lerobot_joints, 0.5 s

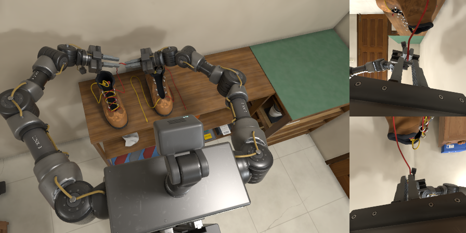R joints 73 19 -79 67 -27 28 50, 667 54 298, 12 96 -26, -98 8 -18, 4. L joints 87 31 -95 65 -30 50 49, 666 103 327, -1 -92 -39, 98 -8 17, 21. Torso joints 840. Base. Camera -26 91 1196, 39 -19 -90, -24 -97 10
{"right_j1.pos": 72.6, "right_j2.pos": 18.7, "right_j3.pos": -78.7, "right_j4.pos": 67.4, "right_j5.pos": -26.5, "right_j6.pos": 27.7, "right_j7.pos": 50.4, "right_grip.pos": 4, "left_j1.pos": 86.7, "left_j2.pos": 31.5, "left_j3.pos": -94.8, "left_j4.pos": 65.3, "left_j5.pos": -30.1, "left_j6.pos": 50.4, "left_j7.pos": 48.8, "left_grip.pos": 19, "t1.pos": 840.3, "forward.pos": 0.0, "left.pos": 0.0, "turn_left.pos": 0.0}

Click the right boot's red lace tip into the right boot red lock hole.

{"right_j1.pos": 72.6, "right_j2.pos": 18.7, "right_j3.pos": -78.7, "right_j4.pos": 67.3, "right_j5.pos": -26.5, "right_j6.pos": 27.7, "right_j7.pos": 50.4, "right_grip.pos": 0, "left_j1.pos": 85.7, "left_j2.pos": 29.9, "left_j3.pos": -94.5, "left_j4.pos": 64.9, "left_j5.pos": -29.7, "left_j6.pos": 48.9, "left_j7.pos": 48.8, "left_grip.pos": 19, "t1.pos": 840.3, "forward.pos": 0.0, "left.pos": 0.0, "turn_left.pos": 0.0}
